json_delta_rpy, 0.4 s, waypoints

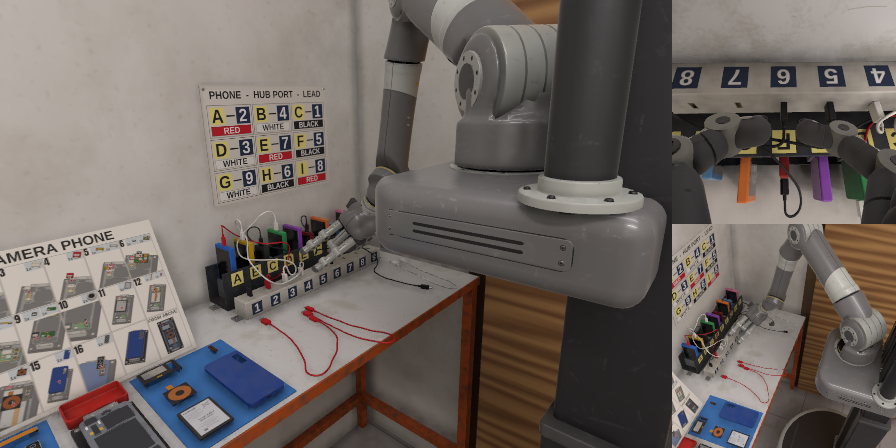R 614 -258 874, 60 1 -80, 4 100 5, 20, tips 0 -23 158, 30 125 157, 0 20 160, -30 125 157. Base. Camera -153 535 1267, 68 -68 -27, -72 -70 -4

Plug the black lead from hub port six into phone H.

{"arm": {"position": {"x": -14.6, "y": 0.1, "z": 8.6}, "rotation": {"roll": 0.1, "pitch": 0.1, "yaw": 0.1}, "thumb": {"thumb_x": 0.0, "thumb_y": 0.0, "thumb_z": 0.1}, "middle": {"middle_x": 0.0, "middle_y": -0.2, "middle_z": 0.1}, "ring": {"ring_x": 0.0, "ring_y": -0.1, "ring_z": 0.1}}}
